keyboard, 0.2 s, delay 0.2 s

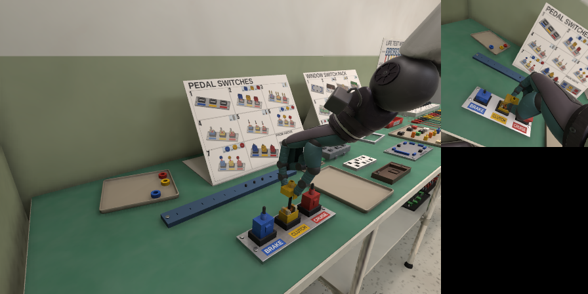R 138 234 398, -18 98 -11, -57 -2 82, 7, tips 15 31 124, 15 61 125, 7 45 62, -10 42 56, -22 42 51. Base. Camera 330, 0 36 93, 100 0 0

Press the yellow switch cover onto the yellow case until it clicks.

> f5 x7
